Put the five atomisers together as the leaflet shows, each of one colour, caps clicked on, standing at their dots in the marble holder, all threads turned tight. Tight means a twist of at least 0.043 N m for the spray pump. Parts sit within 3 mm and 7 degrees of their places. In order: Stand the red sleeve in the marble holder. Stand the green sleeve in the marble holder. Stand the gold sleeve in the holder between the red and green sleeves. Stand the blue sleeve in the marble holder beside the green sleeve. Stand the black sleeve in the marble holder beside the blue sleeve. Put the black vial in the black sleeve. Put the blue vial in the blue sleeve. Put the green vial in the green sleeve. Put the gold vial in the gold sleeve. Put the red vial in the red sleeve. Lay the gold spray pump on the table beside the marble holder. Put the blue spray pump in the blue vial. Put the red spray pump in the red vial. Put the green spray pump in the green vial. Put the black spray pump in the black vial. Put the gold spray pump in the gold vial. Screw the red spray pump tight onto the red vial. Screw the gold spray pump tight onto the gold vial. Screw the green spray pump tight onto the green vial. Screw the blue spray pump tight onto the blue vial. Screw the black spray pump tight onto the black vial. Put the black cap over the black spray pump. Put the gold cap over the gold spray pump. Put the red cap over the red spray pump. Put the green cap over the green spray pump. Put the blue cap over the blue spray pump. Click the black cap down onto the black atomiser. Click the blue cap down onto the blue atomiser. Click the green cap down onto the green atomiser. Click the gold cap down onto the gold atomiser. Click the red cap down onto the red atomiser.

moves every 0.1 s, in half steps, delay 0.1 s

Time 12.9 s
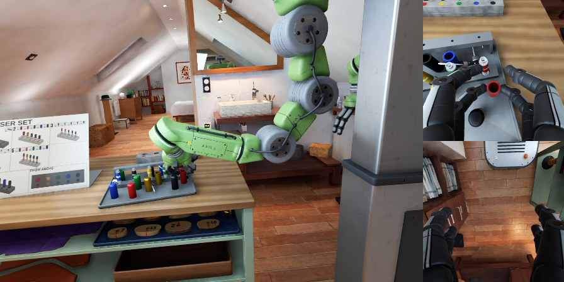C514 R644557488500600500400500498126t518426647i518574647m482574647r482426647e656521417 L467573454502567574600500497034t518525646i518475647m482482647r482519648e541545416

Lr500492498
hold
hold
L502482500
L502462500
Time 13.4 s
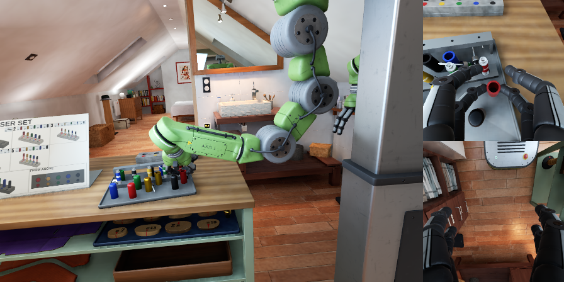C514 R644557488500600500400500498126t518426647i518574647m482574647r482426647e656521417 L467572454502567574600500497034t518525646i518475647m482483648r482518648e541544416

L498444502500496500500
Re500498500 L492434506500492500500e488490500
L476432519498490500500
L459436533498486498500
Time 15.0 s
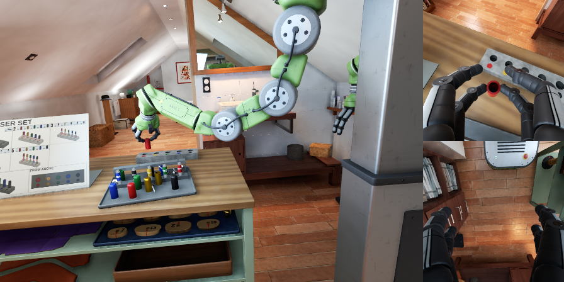C514 R643557488500600500400500498126t518426647i518574647m482574647r482426647e656521417 L420552510466569564588499548034t518525646i518475647m482483648r482518648e508529441

L456506573502482504500
L462512565502484502500
L469520553502488502500
L475526541500490502500
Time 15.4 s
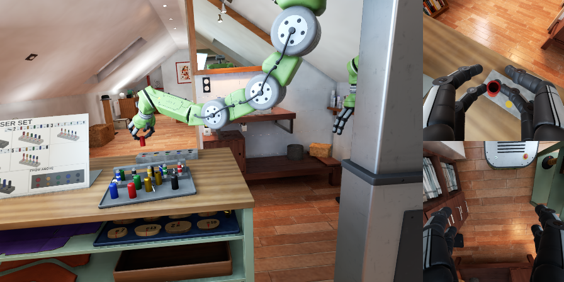C514 R643557488500600500400500498126t518426647i518574647m482574647r482426647e656521417 L411554524459568561582499557034t518525646i518475647m482483648r482518648e503523448

L485532524500492502500
L494532510
L500524500500498502500
hold
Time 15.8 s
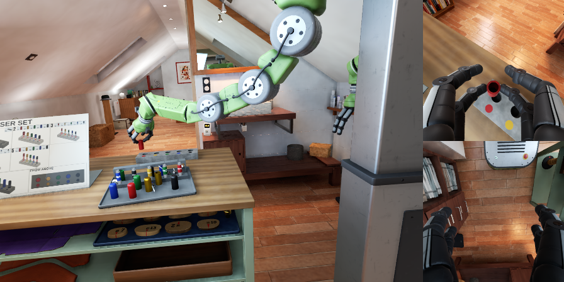C514 R643557488500600500400500498126t518426647i518574647m482574647r482426647e656521417 L407561531456568558579499561034t518525646i518475647m482483648r482518648e501520453

hold
hold
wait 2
L502496496
hold
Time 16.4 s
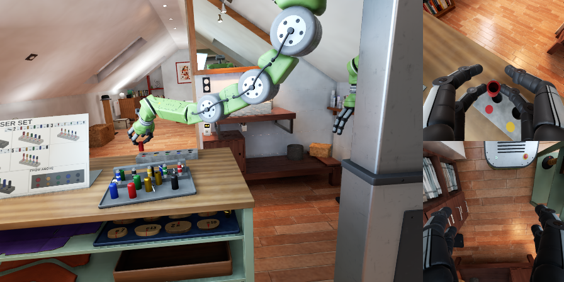C514 R643557488500600500400500498126t518426647i518574647m482574647r482426647e656521417 L407562531455567558579500562034t518525646i518475647m482483648r482518648e501520453

hold
hold
L518508498
L530516497
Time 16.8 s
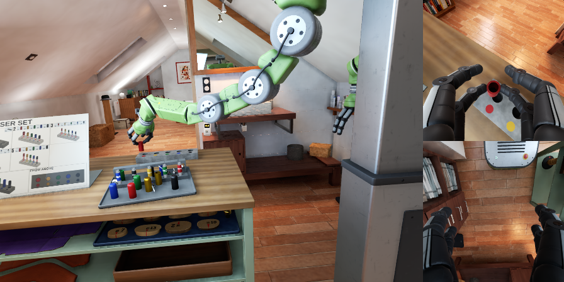C514 R643557488500600500400500498126t518426647i518574647m482574647r482426647e656521417 L408562531455567558579500562034t518525646i518475647m482483648r482518648e502521453

L524516497
L508506498
L502508498
L502514498
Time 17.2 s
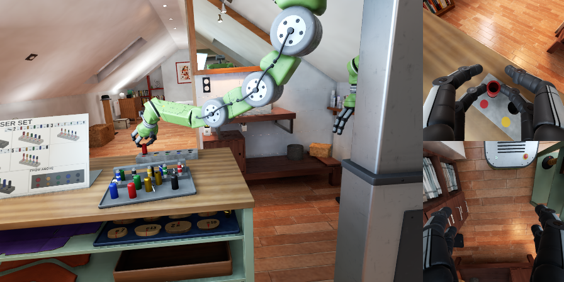C514 R644557488500600500400500498126t518426647i518574647m482574647r482426647e656521417 L411565531455567558579500562034t518525646i518475647m482483648r482518648e504524452

L502518498
L502520498
L502516498
L502508498
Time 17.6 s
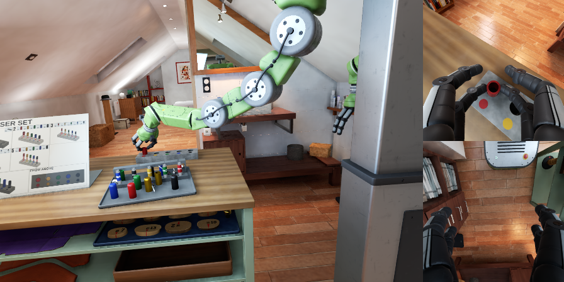C514 R643557488500600500400500498126t518426647i518574647m482574647r482426647e656521417 L411570531455567558579499562034t518525646i518475647m482483648r482518648e504524452

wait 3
Lm500504499r500496499
Lm500501500r500499500
Lt500501500i500499500m500499500r500501500
Lt500502500i500498500m500498500r500502500
Lt500503500i500497500m500498500r500502500
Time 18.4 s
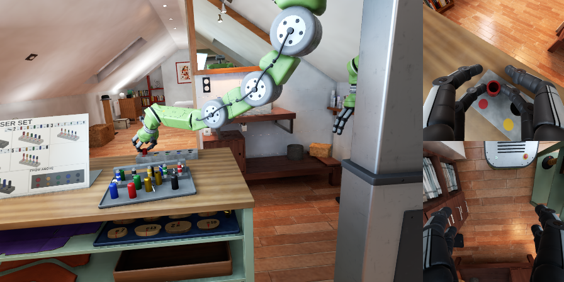C514 R643557488500600500400500498126t518426647i518574647m482574647r482426647e656521417 L411571531455567558579500562034t518525646i518475647m482482648r482519648e504524452

Lt500504500i500496500m500497500r500503500
Li500498500m500494499r500505499
Lt500500501i500500499m500492499r500508499
Lt500498500i500501500m500494499r500506499
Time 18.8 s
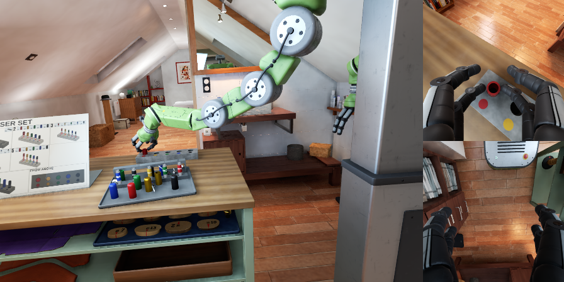C514 R643557488500600500400500498126t518426647i518574647m482574647r482426647e656521417 L411571531455567558579500562042t518529647i518472647m482477647r482523648e504524452

Li500501500r500503499
L502486498
L502466498
L502452488500502500500
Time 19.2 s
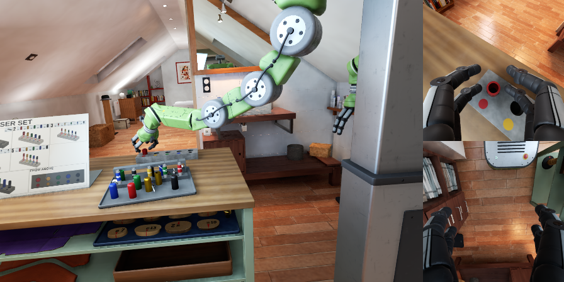C514 R643557488500600500400500498126t518426647i518574647m482574647r482426647e656521417 L411569531455568558579499562039t518527647i518473647m482473647r482527647e504524452

L501446472498504500500
L499452448496508498500
L494464422496510498500
L493480402496514496500
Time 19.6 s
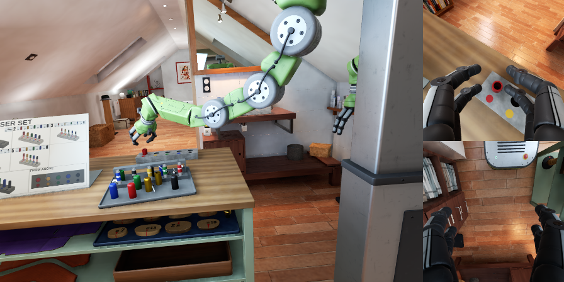C514 R644557488500600500400500498126t518426647i518574647m482574647r482426647e656521417 L410559523457569559581500558038t518527647i518473647m482473647r482527647e504524446

Re500498502 L493490390494516496500e487512450
L491494384494518496500
L491496382494518496500
L493498386494518496500
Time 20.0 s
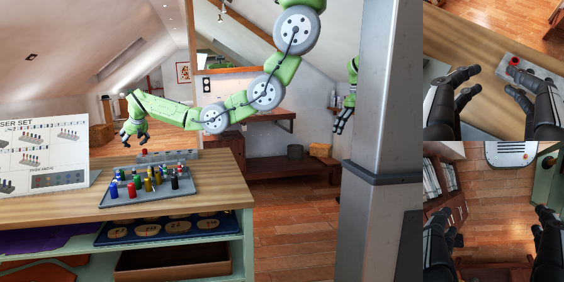C514 R643557488500600500400500498126t518426647i518574647m482574647r482426647e656521417 L409557502465572560587500550038t518527647i518473647m482473647r482527647e502526438

L493498392494516496500
L493500400494514498500
L496504410496514498500
L496512422496512498500
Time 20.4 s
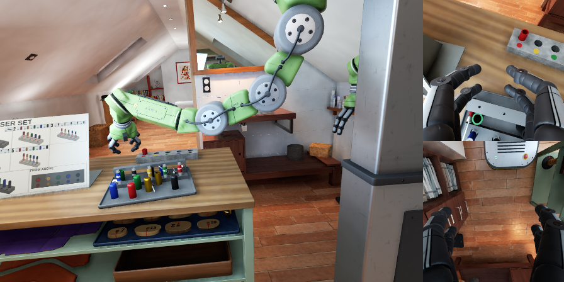C514 R643557488500600500400500498126t518426647i518574647m482574647r482426647e656521417 L407557479473575561592501539038t518527647i518473647m482473647r482527647e498525428

L496520436498508498500
L499528454498506498500
L499536474498504498500
L500530490498502500500
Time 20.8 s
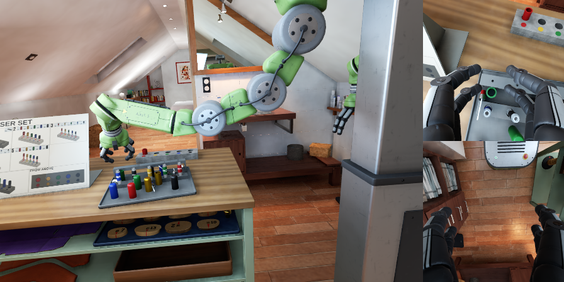C514 R643557488500600500400500498126t518426647i518574647m482574647r482426647e656521417 L406562465479576561595500533038t518527647i518473647m482473647r482527647e496523422

L502514496
hold
L504498498500500500500
hold
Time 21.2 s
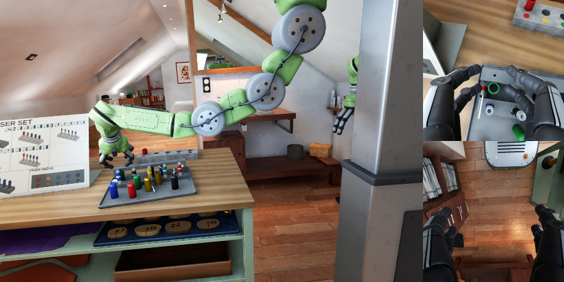C514 R643557488500600500400500498126t518426647i518574647m482574647r482426647e656521417 L406566464480577561595500532038t518527647i518473647m482473647r482527647e496524421

L502498500t500498499i500503499m500503499r500496499
Lt500492498i500512497m500512497r500488497
Lt500498499i500504499m500504499r500496499
Lt500492498i500512497m500512497r500488497
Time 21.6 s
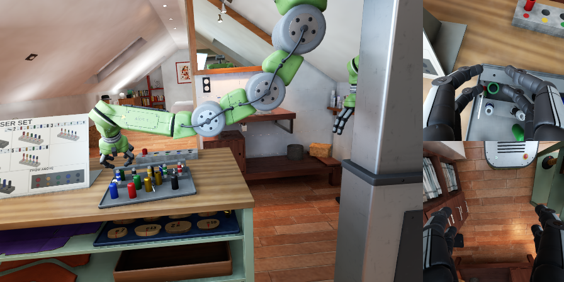C514 R643557488500600500400500498126t518426647i518574647m482574647r482426647e656521417 L406566464480577561595500532026t518522645i518480645m482480645r482520645e496524421

Lt500503502i500495502m500495502r500505502
hold
Lt500505502r500508502
L502498498t500502500
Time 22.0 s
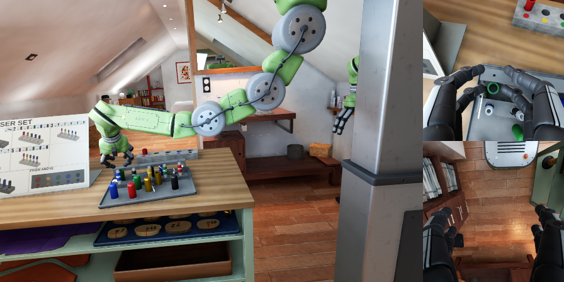C514 R643557488500600500400500498126t518426647i518574647m482574647r482426647e656521417 L406566464480577561595500532032t518524647i518476647m482476647r482523647e496524421

hold
L502506500
L502522502500502500500
L502532502
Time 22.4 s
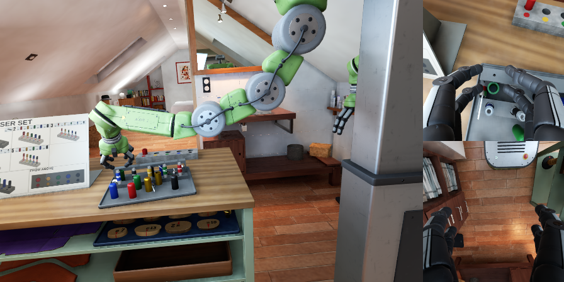C514 R643557488500600500400500498126t518426647i518574647m482574647r482426647e656521417 L406567464480577561595500531034t518525647i518475647m482475647r482525647e496524421

L502528500
L502518500
hold
L502500498
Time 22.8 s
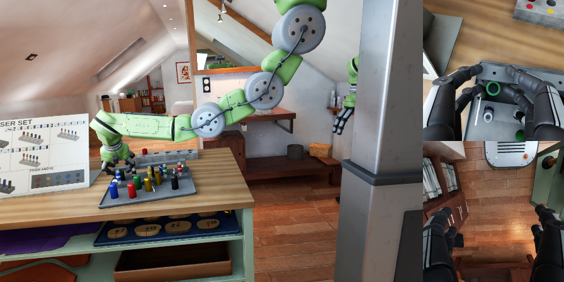C514 R643557488500600500400500498126t518426647i518574647m482574647r482426647e656521417 L406573465480577561595500531034t518525646i518475647m482475647r482525647e495525421

hold
hold
Lm500505501r500496501
Lm500506500r500494500
Lm500507500r500494500
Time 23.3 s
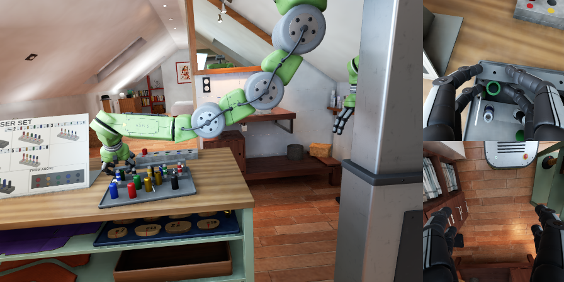C514 R643557488500600500400500498126t518426647i518574647m482574647r482426647e656521417 L406573464480577561595500531034t518525646i518475647m482477647r482524647e495525421

Lm500508499r500493499
Lm500507499r500493499
Lm500508498r500493499
Lm500508498
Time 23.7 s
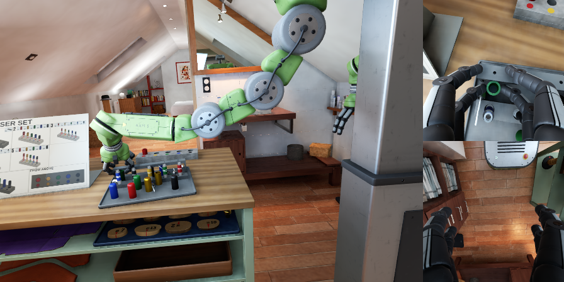C514 R643557488500600500400500498126t518426647i518574647m482574647r482426647e656521417 L406573464480577561595500531034t518525646i518475647m482482647r482518647e495525421

Lr500493499
hold
Lr500492498
hold
hold
L502498500
hold
L502498502
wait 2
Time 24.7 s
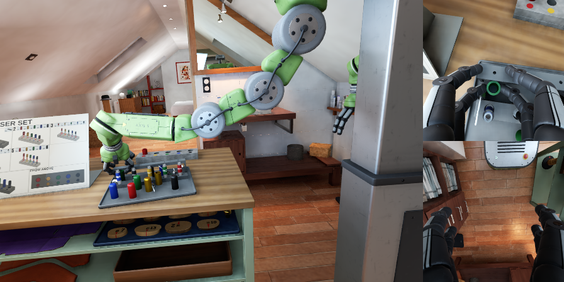C514 R643557488500600500400500498126t518426647i518574647m482574647r482426647e656521417 L406573465480577561595500531034t518525646i518475647m482483647r482518648e495525422

hold
hold
L502480500
L502458500
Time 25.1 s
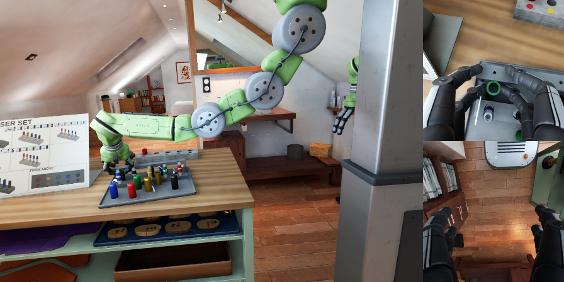C514 R643557488500600500400500498126t518426647i518574647m482574647r482426647e656521417 L406573465481577561595500531034t518525646i518475647m482483648r482518648e495525422

L502438498
L504428500
L510422514500498500500
L521426533e506496516
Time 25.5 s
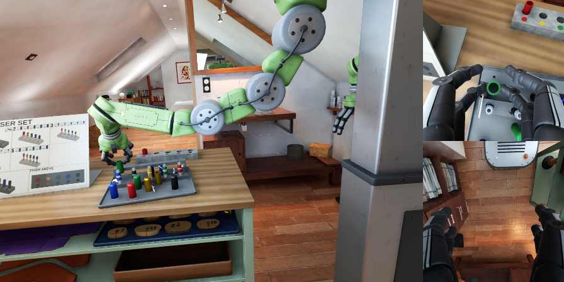C514 R643557488500600500400500498126t518426647i518574647m482574647r482426647e656521417 L406559465480577561595500531034t518525646i518475647m482483648r482518648e496522422

L538448567500496500500e523512529
L554476595500492500500e539524541
L561494608502492500500e547528545
L563504608502492500500e545526545
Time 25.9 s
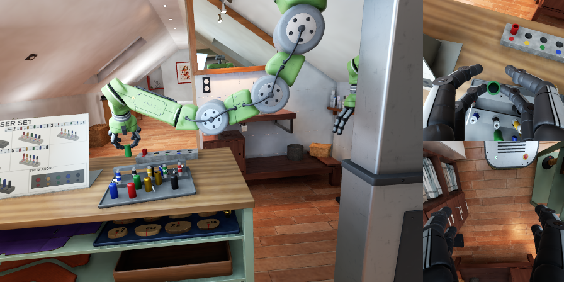C514 R643557488500600500400500498126t518426647i518574647m482574647r482426647e656521417 L415550482477577560593500536034t518525646i518475647m482483648r482518648e503526430

L563508608500492500500e543524543
L561506604500492500500e539518543
L557508599502492498500e533514539
L552508593502494500500e531510537
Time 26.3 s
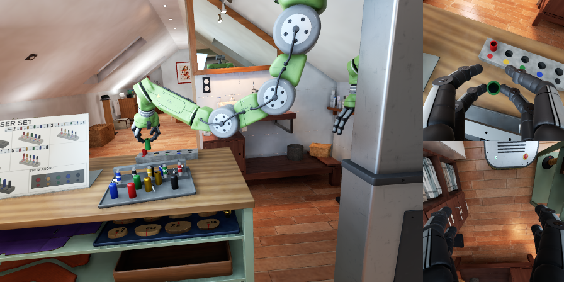C514 R643557488500600500400500498126t518426647i518574647m482574647r482426647e656521417 L428552505473577558591500542034t518525646i518475647m482483648r482518648e512530440

L548512581502494500500e527510533
L544514571e525508529
L536524559500496500500e519508524
L527530545e516508518
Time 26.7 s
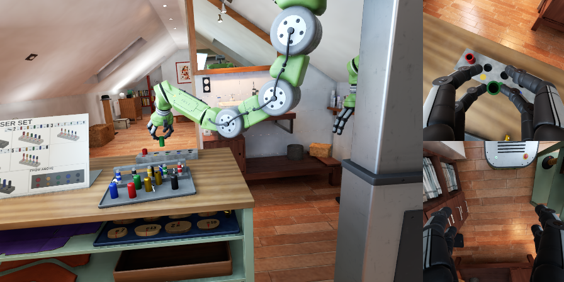C514 R643557488500600500400500498126t518426647i518574647m482574647r482426647e656521417 L438556523471577557589500545034t518525646i518475647m482483648r482518648e517532446

L517534526502498500500e512510508
L508534510e510512500
L504522500
hold
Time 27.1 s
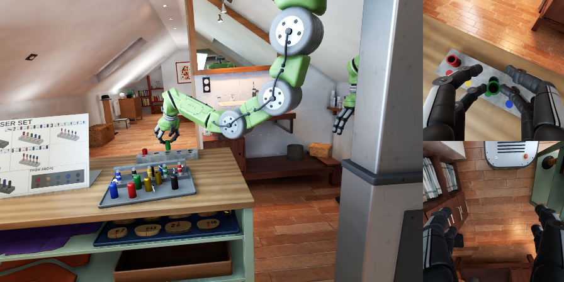C514 R643557488500600500400500498126t518426647i518574647m482574647r482426647e656521417 L440564528471577557588499547034t518525646i518475647m482483648r482518648e519534447

hold
hold
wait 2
L502496496
hold
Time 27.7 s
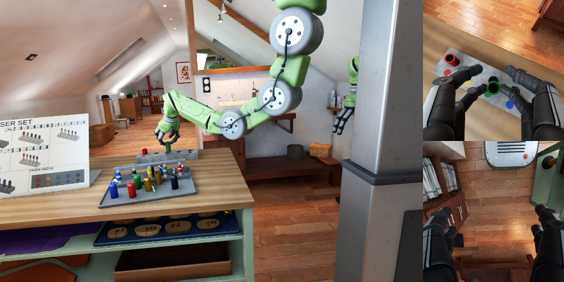C514 R643557488500600500400500498126t518426647i518574647m482574647r482426647e656521417 L440564528470576557588499547034t518525646i518475647m482483648r482518648e519534447

hold
hold
L494502516
L487506532
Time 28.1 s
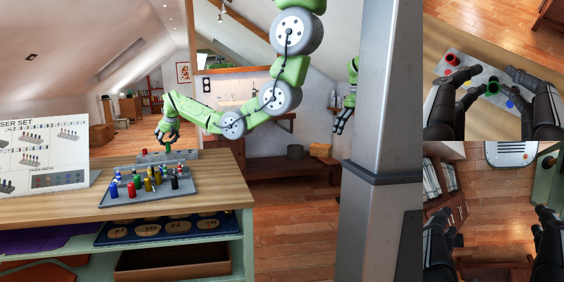C514 R643557488500600500400500498126t518426647i518574647m482574647r482426647e656521417 L440564528470576557588499547034t518525646i518475647m482483648r482518648e519534446

L491506524
L498506508
L502506498
L504508496
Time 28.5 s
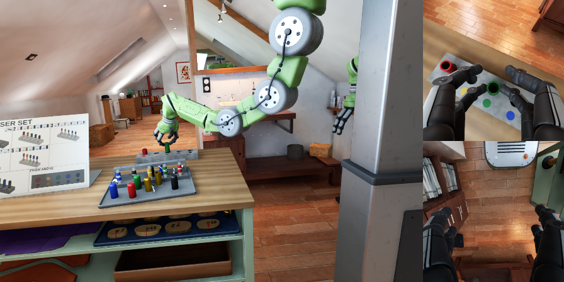C514 R643557488500600500400500498126t518426647i518574647m482574647r482426647e656521417 L438566533471576557588499547034t518525646i518475647m482483648r482518648e517532450

L502516496
L502522498
L502518498
L502510500
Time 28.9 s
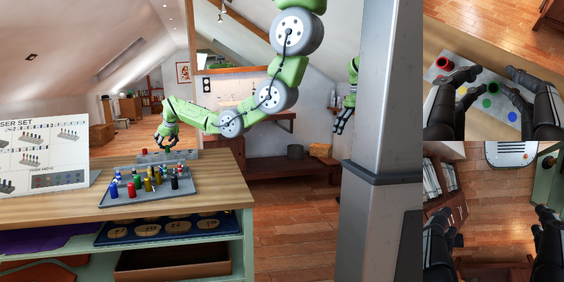C514 R643557488500600500400500498126t518426647i518574647m482574647r482426647e656521417 L438570532471577557588499547034t518525646i518475647m482483648r482518648e517533449

hold
hold
hold
hold
Lm500506498r500494498
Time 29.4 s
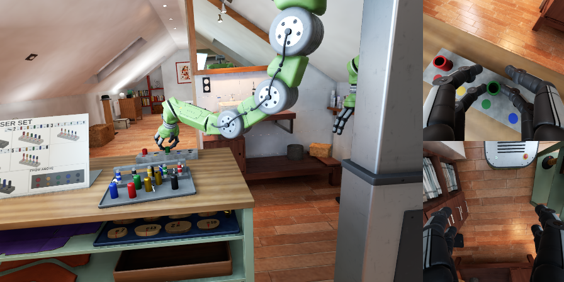C514 R643557488500600500400500498126t518426647i518574647m482574647r482426647e656521417 L438571533470576557588499547034t518525646i518475647m482483648r482518648e517533449

L502498498m500502500r500498500
Lm500499500r500501500
Lt500502500i500498500m500499500r500501500
Lt500503500i500497500m500498500r500502500
Lt500504500i500496500m500498500r500503500
Lm500497500
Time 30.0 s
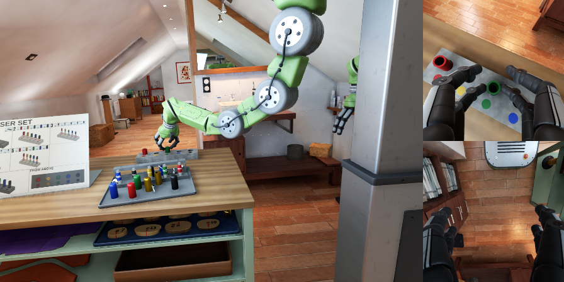C514 R643557488500600500400500498126t518426647i518574647m482574647r482426647e656521417 L438571533470576557588499547037t518527647i518474647m482481648r482520648e517533449

Lt500501500i500500499m500494499r500506499
Lt500498500i500502500m500493499r500506499
hold
L502494498t500498500i500501500r500502499
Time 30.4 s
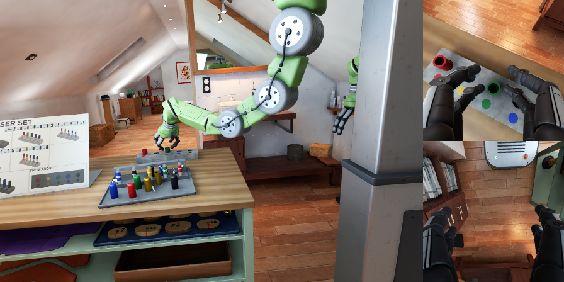C514 R643557488500600500400500498126t518426647i518574647m482574647r482426647e656521417 L438571533470576557588499547039t518528647i518473647m482475647r482526647e517533449

L502476498
L502458494
L503448480500506500500
L505448460500512500500
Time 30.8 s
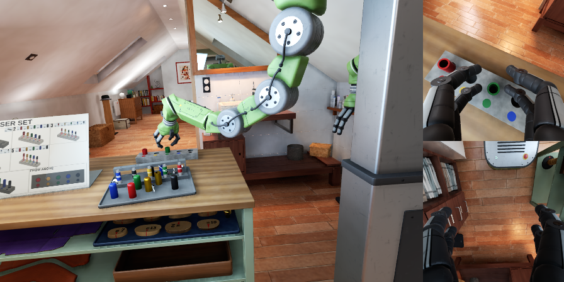C514 R643557488500600500400500498126t518426647i518574647m482574647r482426647e656521417 L438567532470576557588499547037t518527646i518473647m482473647r482527647e517532449

L506458434502516500500m500501500
L508470410502520500500
L509482394504526498500
L509488386504530498500
